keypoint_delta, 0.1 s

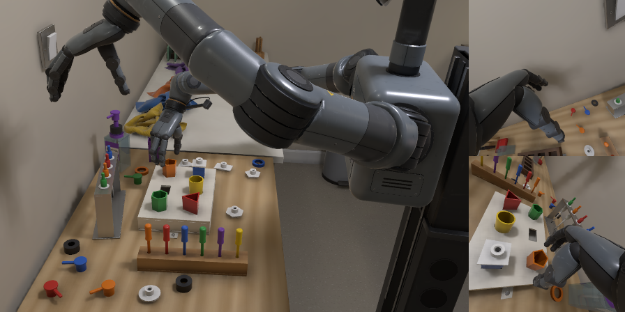R -161 659 1223, 0 100 0, -49 0 -87, 69, tips 17 4 124, 27 89 125, 6 90 125, -13 40 66. L -247 302 805, 0 100 0, 98 0 20, 96, tips 17 13 122, 29 -106 123, 6 -107 125, -18 -107 121. Base. Camera 764, 3 47 88, 100 -6 0

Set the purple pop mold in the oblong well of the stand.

R492484521508500488491499511t500500500i500500500m500500500r500500500 L500500500 B500500500
